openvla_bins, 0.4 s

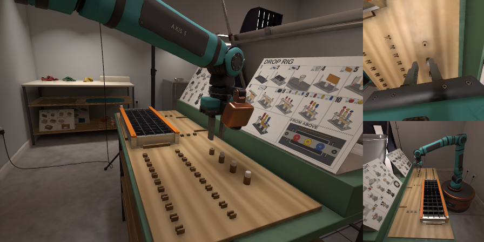R 110 45 607, -6 96 28, 93 -5 37, 28. Camera 299, 5 -96 -27

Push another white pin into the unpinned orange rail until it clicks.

137 146 123 128 127 127 65
